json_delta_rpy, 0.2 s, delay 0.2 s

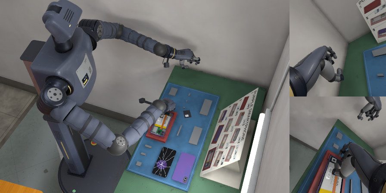R 470 125 41, 0 4 -100, 19 98 4, 15, tips 17 26 106, 17 68 108, 7 43 74, -10 40 65, -21 39 59. L 569 396 150, 42 15 -89, -87 -22 -45, 23, tips 16 -20 106, 17 -73 108, 7 -43 74, -10 -40 66, -21 -39 59. Camera 719 -955 1548, -20 60 -78, 96 26 -5

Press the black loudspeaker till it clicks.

{"right": {"position": {"x": -1.0, "y": 0.5, "z": -4.5}, "rotation": {"roll": 0.1, "pitch": -0.1, "yaw": 0.0}}}
